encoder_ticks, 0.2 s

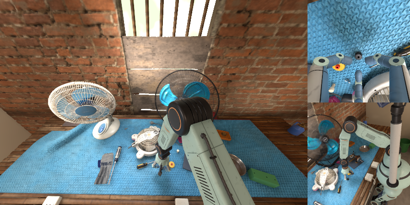R joints -22 46 118 -12 11 -14, 370 158 767, -1 0 -100, 68 74 -1, 34, tips 0 -25 132, 22 12 133, -22 12 132. Torso joints 302. Base. Camera 58 211 1569, 80 1 -60, 1 -100 0
1801,2577,3387,1909,2173,1893,34,0,-25,132,22,12,133,-22,12,132,302,0,0,2048

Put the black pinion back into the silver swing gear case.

1802,2583,3387,1909,2164,1892,34,0,-25,132,22,12,133,-22,12,132,303,0,0,2048
